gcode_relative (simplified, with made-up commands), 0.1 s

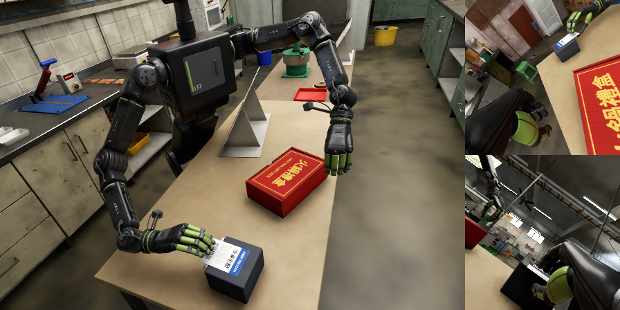R 537 -353 857, 66 53 -53, 41 34 85, 29, tips 15 25 125, 21 69 125, 4 69 125, -12 70 122, -28 72 109. L 609 81 912, 4 -7 -100, -51 86 -8, 15, tips 15 -32 124, 21 -62 125, 4 -62 125, -12 -62 121, -28 -64 109. Base. Camera 990 -510 1455, -70 44 -56, 61 78 -14

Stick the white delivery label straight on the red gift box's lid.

T1 G91 G1 X0.0 Y0.0 Z0.0 A0.0 B0.0 C0.0 S19.4
T1 M100 (thumb) 0.0 3.0 0.0
T1 M100 (index) 0.0 -2.1 0.0
T1 M100 (middle) 0.0 -2.5 0.0
T1 M100 (ring) 0.0 -2.5 0.0
T1 M100 (little) 0.0 -2.4 0.0
T2 G91 G1 X0.0 Y0.0 Z0.0 A0.0 B0.0 C0.0 S15.6
